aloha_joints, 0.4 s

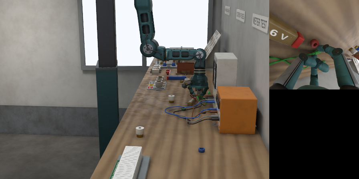R joints 15 -1 91 -11 -89 -96, 368 -25 864, 8 48 -87, 14 86 49, 30, tips 0 30 106, 18 10 152, -17 10 153. Torso joints 841. Base. Camera -57 -1872 1398, 4 97 -25, 100 -5 -2
[0.264, -0.020, 1.595, -0.185, -1.557, -1.675, 0.20, 0.000, 0.030, 0.106, 0.018, 0.010, 0.152, -0.017, 0.010, 0.153, 0.841, 0.000, 0.000, 0.000]

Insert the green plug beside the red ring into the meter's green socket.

[0.233, -0.012, 1.584, -0.208, -1.540, -1.707, 0.20, 0.000, 0.029, 0.106, 0.017, 0.010, 0.152, -0.017, 0.010, 0.153, 0.841, 0.000, 0.000, 0.000]
